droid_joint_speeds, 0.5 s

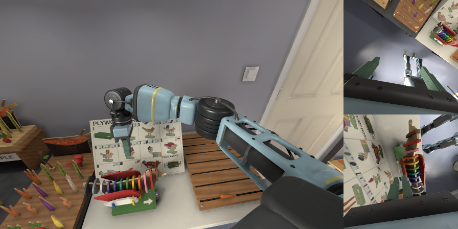R joints 105 13 -86 61 -81 97 -21, 549 -70 197, -22 8 -97, -92 33 23, 10. L joints 7 132 38 111 137 -94 41, 344 305 460, 0 0 -100, 0 -100 0, 110. Torso joints 476. Base. Head -28 32. Camera 144 -42 599, 74 -40 -53, -48 -88 0

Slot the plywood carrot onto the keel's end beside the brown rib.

[0.04, 0.72, 0.00, 1.18, -0.02, -0.08, 0.44, 0.75, -0.01, 0.00, 0.00, 0.00, 0.00, 0.00, 0.00, 0.00, 0.001, 0.000, 0.000, 0.000, 0.00, 0.00]
